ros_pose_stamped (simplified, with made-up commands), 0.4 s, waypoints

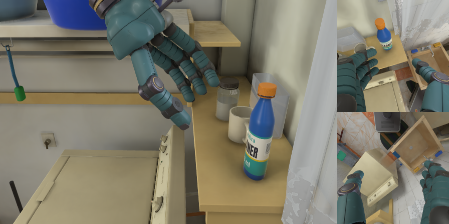R 640 106 232, 0 0 -100, 0 100 0, 202, tips 0 -119 232, 37 116 235, 0 116 235, -37 116 235. L 299 903 200, 54 34 -77, 48 -87 -5, 120, tips 0 82 232, 37 -66 235, 0 -66 235, -37 -66 235. Camera 659 515 425, -67 60 -44, 67 74 -1
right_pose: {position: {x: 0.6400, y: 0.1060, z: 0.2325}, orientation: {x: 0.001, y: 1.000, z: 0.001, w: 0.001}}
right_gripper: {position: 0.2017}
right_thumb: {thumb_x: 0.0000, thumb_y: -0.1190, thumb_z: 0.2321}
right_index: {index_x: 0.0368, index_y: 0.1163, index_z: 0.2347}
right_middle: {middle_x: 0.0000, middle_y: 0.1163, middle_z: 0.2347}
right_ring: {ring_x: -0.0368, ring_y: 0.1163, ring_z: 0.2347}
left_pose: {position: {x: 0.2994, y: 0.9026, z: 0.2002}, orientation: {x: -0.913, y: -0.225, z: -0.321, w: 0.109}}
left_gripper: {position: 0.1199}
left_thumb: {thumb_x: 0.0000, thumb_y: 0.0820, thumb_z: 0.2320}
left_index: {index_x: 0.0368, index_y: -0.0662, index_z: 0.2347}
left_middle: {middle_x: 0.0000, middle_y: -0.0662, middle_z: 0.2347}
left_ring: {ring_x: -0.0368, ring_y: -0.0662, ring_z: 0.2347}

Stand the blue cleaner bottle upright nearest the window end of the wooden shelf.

right_pose: {position: {x: 0.6399, y: 0.1060, z: 0.2325}, orientation: {x: 0.001, y: 1.000, z: 0.000, w: 0.001}}
left_pose: {position: {x: 0.3386, y: 0.9513, z: 0.1800}, orientation: {x: -0.852, y: -0.286, z: -0.413, w: 0.147}}
left_gripper: {position: 0.0995}
left_thumb: {thumb_x: 0.0000, thumb_y: 0.0646, thumb_z: 0.2319}
left_index: {index_x: 0.0369, index_y: -0.0622, index_z: 0.2347}
left_middle: {middle_x: 0.0000, middle_y: -0.0622, middle_z: 0.2347}
left_ring: {ring_x: -0.0369, ring_y: -0.0622, ring_z: 0.2347}
